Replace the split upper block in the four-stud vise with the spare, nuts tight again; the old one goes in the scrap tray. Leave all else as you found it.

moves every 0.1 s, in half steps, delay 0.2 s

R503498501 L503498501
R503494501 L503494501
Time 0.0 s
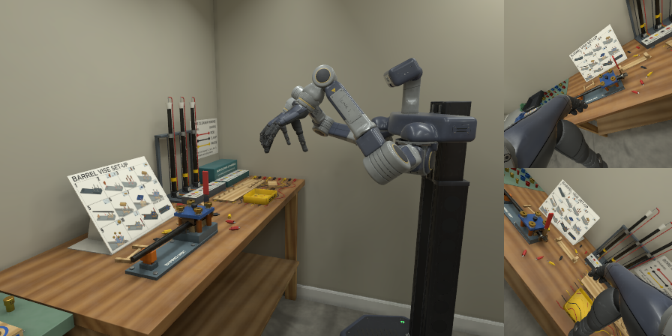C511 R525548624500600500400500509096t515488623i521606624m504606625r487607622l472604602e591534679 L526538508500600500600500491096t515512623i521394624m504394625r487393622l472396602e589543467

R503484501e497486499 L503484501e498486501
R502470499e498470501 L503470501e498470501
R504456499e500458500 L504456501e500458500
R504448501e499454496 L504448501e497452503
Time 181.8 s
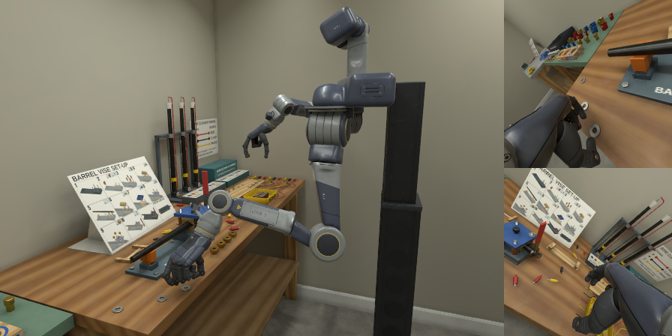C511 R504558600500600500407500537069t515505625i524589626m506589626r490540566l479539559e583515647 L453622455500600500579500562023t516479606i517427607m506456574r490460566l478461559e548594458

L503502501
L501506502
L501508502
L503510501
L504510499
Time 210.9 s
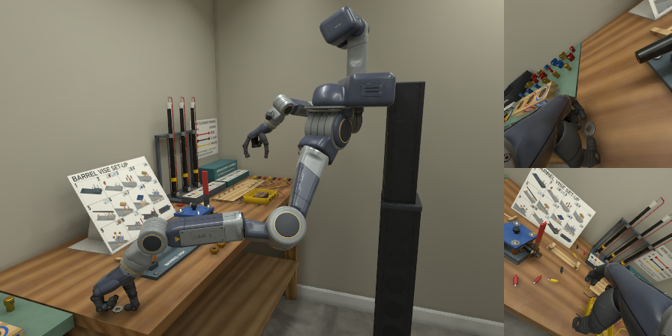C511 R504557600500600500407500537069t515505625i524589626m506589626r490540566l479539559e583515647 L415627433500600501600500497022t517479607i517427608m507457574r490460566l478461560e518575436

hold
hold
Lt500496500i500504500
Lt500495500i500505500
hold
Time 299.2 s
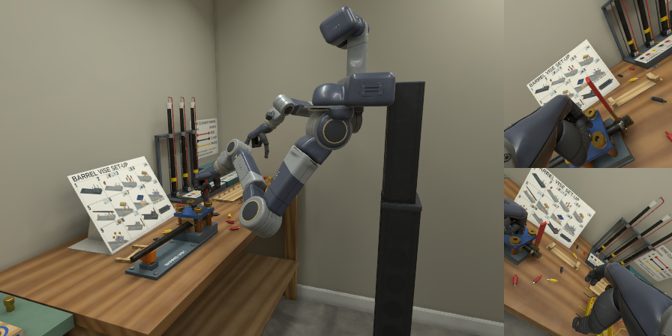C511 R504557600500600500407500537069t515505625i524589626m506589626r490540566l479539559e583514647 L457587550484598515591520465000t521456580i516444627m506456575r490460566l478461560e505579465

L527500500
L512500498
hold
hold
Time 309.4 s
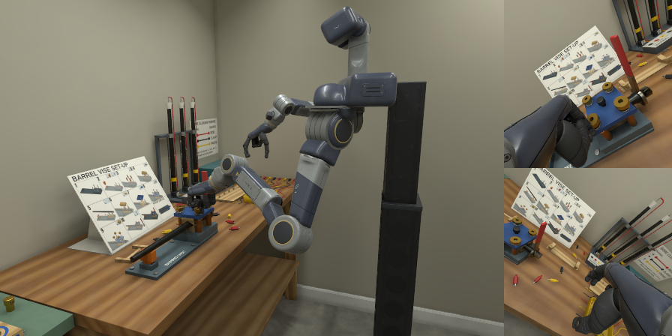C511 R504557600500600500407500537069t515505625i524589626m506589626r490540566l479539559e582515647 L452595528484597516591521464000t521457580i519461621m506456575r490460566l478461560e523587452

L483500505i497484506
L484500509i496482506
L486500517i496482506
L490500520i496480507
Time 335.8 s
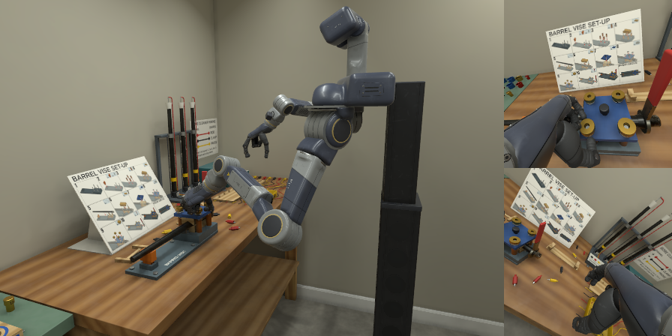C511 R504557600500600500407500537069t515505625i524589626m506589626r490540566l479539559e583514647 L451598533500591541600500500022t516479606i517428608m506456574r490460566l478461559e517583451

Lt500499500i500505500
Lt501497500i500499500
L502498499t501496500
Lt501496500
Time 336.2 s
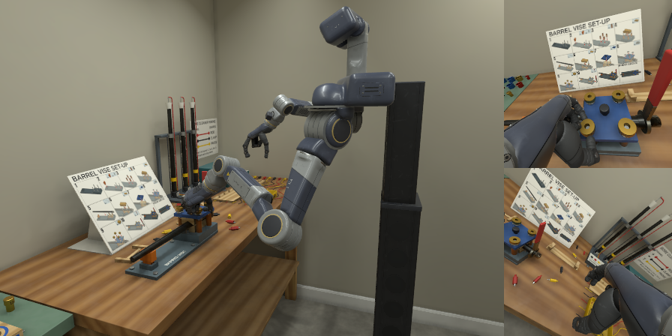C511 R504557600500600500407500537069t515505625i524589626m506589626r490540566l479539559e583514647 L450598533500591541600500500018t517476606i517432608m506456574r490460566l478461559e517583451

Lt500499499i501503499
Lt501489496i502513495m500500498r500500498l501500499
Lt502480491i504522489m500500497r500500497l501500497
L501498497500504500500t503475488i505524486m500500497
L501498497500520500500m500500497r500500497l501500497
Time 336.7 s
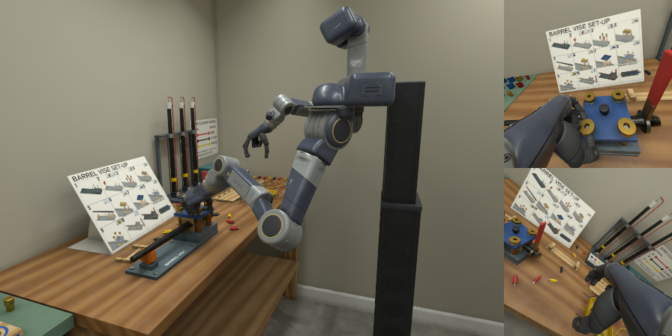C511 R504557600500600500407500537069t515505625i524589626m506589626r490540566l479539559e583514647 L450598533500591541600500500015t517474606i517432608m506456574r490460565l479461559e517583451

L499500498500534500500t503473486i505525485m500500497r500500497
L500500500500542500500m500500497l500500498
L501498502500542500500m500500497r500500497l500500498e479474473
L501498504500542500500
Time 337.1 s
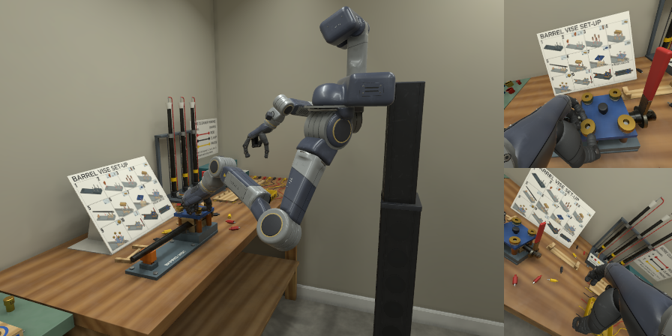C511 R504557600500600500407500537069t515505625i524589626m506589626r490540566l479539559e583514647 L450598533506591541599500487015t520474607i517433608m506456570r490460561l479461555e516581448

L503498503501544502500t497473483m500500497r500499497l500499498
L504498505501544502500
L504498505500538500500m500500497
L506498505500522500500m500499498r499499499l500499499
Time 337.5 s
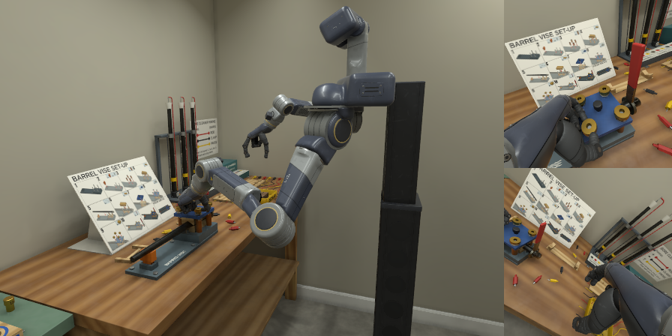C511 R503557600500600500407500537069t515505625i524589626m506589626r490540566l479539559e583514647 L450598532517591537590500457014t524474608i517433608m506456566r491460558l479460553e512576443

hold
hold
L505496503t497482491i503517492
Lt499495498i501505499
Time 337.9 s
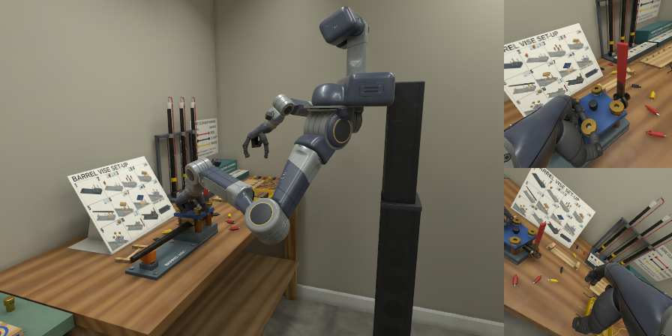C511 R503557600500600500407500537069t515505625i524589626m506589626r490540566l479539559e583514647 L450598532523591534582501443014t524473608i517433608m506455563r490459557l478459552e509573443

L505494503t500501500i500499500
L506490505499500498500t500503500i500498500
L501470510499490498500t500504500i500496500
L493454519500478500500t499505500i499495500m500501501r500501501l500501501e475482506
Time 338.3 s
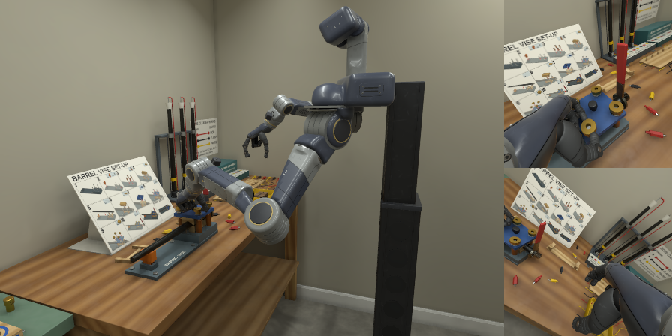C511 R504557600500600500407500537069t515505625i524589626m506589626r490540566l479539559e583514647 L450597532523591534582501442015t524474609i517433608m506455563r490459557l478459552e509573443

L480466544498464501500t495508500i499493500m500501505r500501504l501502503
L470486570500452500500t494506499m500500506l501502505
L463496581500450500500t495503498m500500506r500500506
L466502578501452502500t497500498m500500506r500500505l500501503
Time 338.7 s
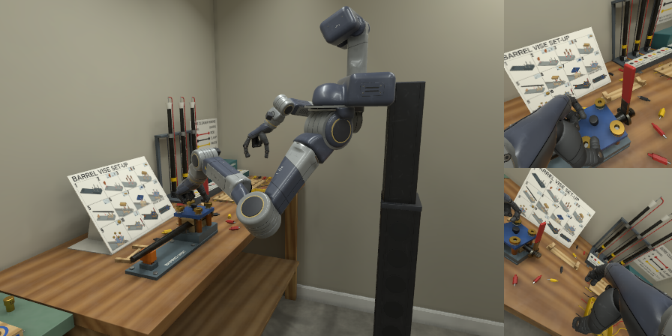C511 R504557600500600501407500537069t515505625i524589626m506589626r490540566l479539559e583514647 L447590540517591537592500460026t521481609i516426608m506456566r490460559l479460554e504570446

L474518558501460502500r500500504l500500502
L486530536501472502500l500500502
L494532514501482502500m500500501
L501528502500490500500r500500501l500500502e502506508
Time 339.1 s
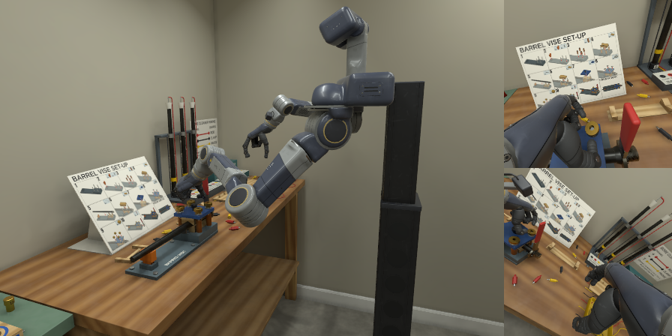C511 R504558601500600500407500537069t515505625i524589626m506589626r490540566l479539559e583514647 L440593555504591541600500491028t517483607i516424608m506456573r490460565l479461558e496569462

L501516497
hold
L501500497
hold
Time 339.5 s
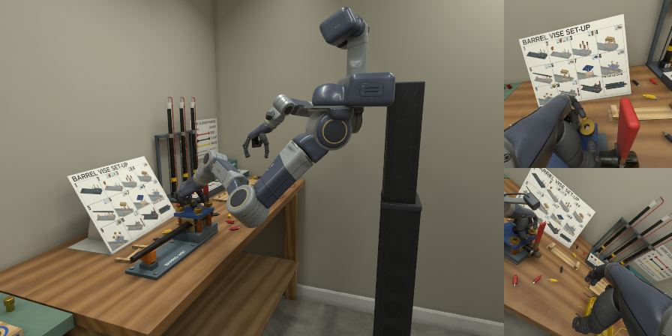C511 R504557600500600500407500537069t515505625i524589626m506589626r490540566l479539559e583514647 L439597557501591541600500497028t517482607i516424608m506456574r490460566l478461560e497571465

Ll501499500
hold
Lt500495500i501505500
hold
Li500505500
Lt500498500i500505500
Li500505500
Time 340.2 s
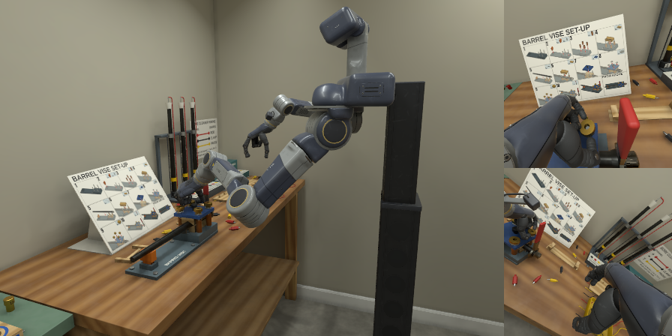C511 R504557600500600500407500537069t515505625i524589626m506589626r490540566l479539559e583514647 L440598557501591541600500497022t517479607i517428608m506456574r490460566l479461560e497571464

Lt500501500i501505500
Lt500499499i500503498
Lt501490497i502510495m500500498r500500498l500500498
Lt502481493i504518490m500500497r500500497
Lt503476490i505523486m500500497r500500497l500500497
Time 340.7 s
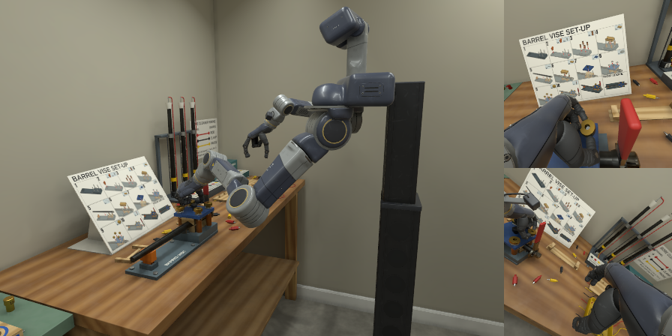C511 R504557600500600500407500537069t515505625i524589626m506589626r490540566l479539559e583514647 L439598556501591540600500497018t517477606i517433608m506456574r490460566l479461560e497571464

L503498501501510502500m500500497r500500497
L501498502501526502500t502475488i504525484m500500497r500500497l500500498
L500500500502538499500m500500497r500500497l501499498
L501500502502542499500t501475487m500500497r500500497l501499498
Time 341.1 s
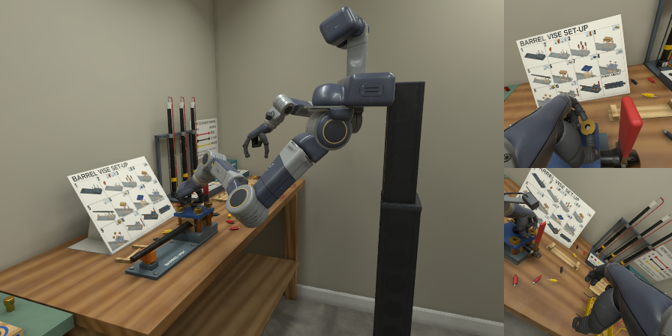C511 R504557600500600500407500537069t515505625i524589626m506589626r490540566l479539559e583514647 L439597556503592540600500492015t518474607i517433608m506456570r490460562l479460556e496571464

L501500502501542502500m500500497l500499498
L503500503501542502500t498474485m500500497r500499497l500500498
L504498505500544500500e482474495
L506498506500544500500t496474484i505525485m500499498l500499498
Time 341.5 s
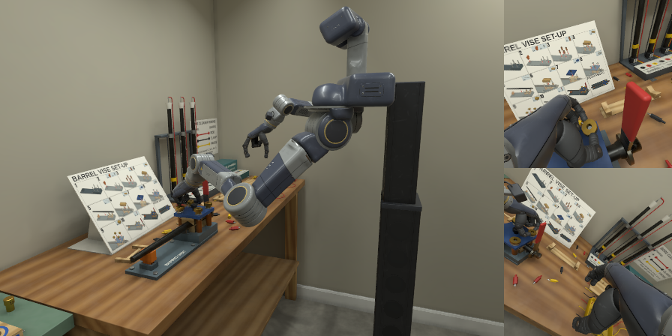C511 R503557600500600500407500537069t515505625i524589626m506589626r490540566l479539559e583514647 L439598556515591538593500463015t523474608i517434607m506456566r490460559l479459554e495568460

L506498506500534500500
L508498506500518500500m500499498r500499499
hold
hold
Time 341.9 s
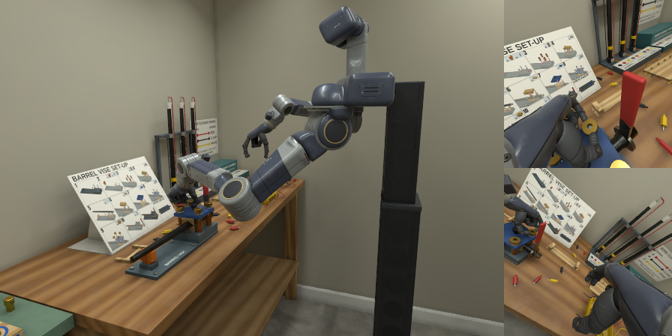C511 R503557600500600500407500537069t515505625i524589626m506589626r490540566l479539559e583514647 L439598556524591533580500440015t523474608i517434607m506455563r490459557l478458552e492564459

L508496506t498480489i504520490r500499499
Lt498493497i501508497r499500500
L508494506t500501500i500499500r500501500
L510490505t501502500i500498500
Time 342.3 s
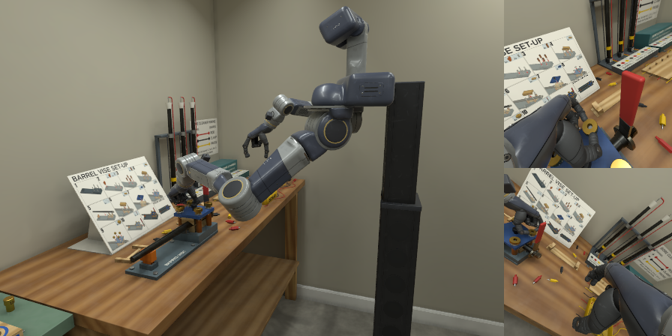C511 R504557600500600500407500537069t515505625i524589626m506589626r490540566l479539559e583514647 L439598556524591533580500440015t523474608i517434608m506455562r490458556l478458551e492564459

L511472503496494501500t501504500i500497500
L517458495492482502500t500505501i500497500
L539466484487464504500t496508500i499492499m500501505r500501502l501502502
L562484476481448506500t495505499m500501506r500500505l501503503e505504490
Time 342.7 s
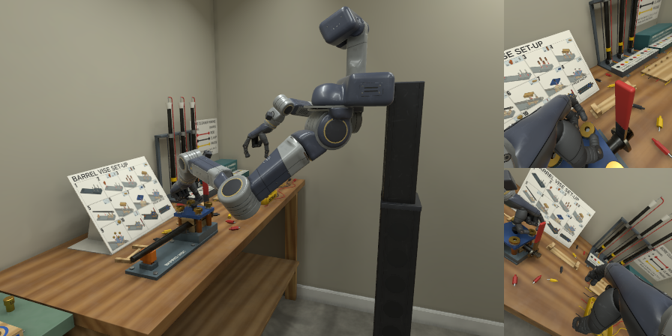C511 R504557601500600500407500537069t515505625i524589626m506589626r490540566l479539559e583514647 L440593557523592532582500442019t523477608i517431608m506455562r490459556l478458551e491563459

L569496474479442507500t495503498i499495500m500500506r500501505l500502505e504508505
L566504475481444506500m500500506e502512520
L547518483487458506500t498500499m500500505r499499504l500500503e505514522
L526532490492476502500m500501504r499499504
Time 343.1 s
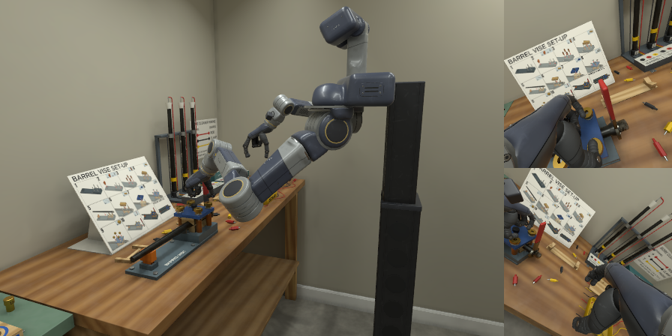C511 R504557600500600500407500537069t515505625i524589626m506589626r490540566l479539559e583514647 L452590551508596526597499477029t518483607i516424607m506456569r491460561l479461555e492564458

L511532495494490502500l500500502
L505524496496496501500m500500501r500500502
L501512497m500500501l500500502
L502504499
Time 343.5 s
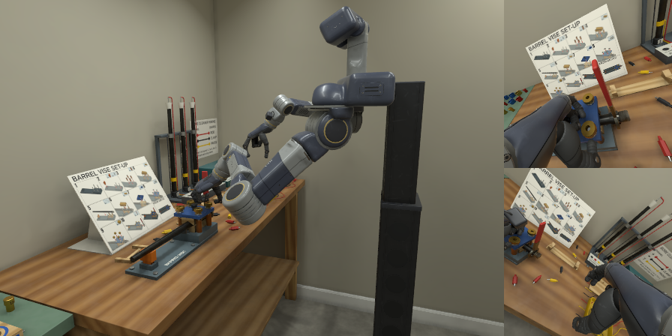C511 R504557600500600500407500537069t515505625i524589626m506589626r490540566l479539559e583514647 L457596549501598521600501493028t516483607i516424608m506457573r490459565l478461558e494567460

hold
hold
Lt500496500i500504500
Lt501495500i501505500
Li501505500
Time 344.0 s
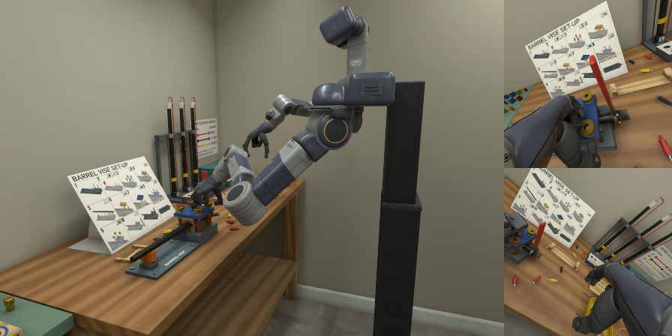C511 R504557600500600500407500537069t515505625i524589626m506589626r490540566l479539559e583514647 L457598549501598521600500493028t516483607i516424608m506457574r490459566l478461560e495568461

Lt501497500i501505500
Lt500498500i501505500
Li500505500
Lt500497500i500501500
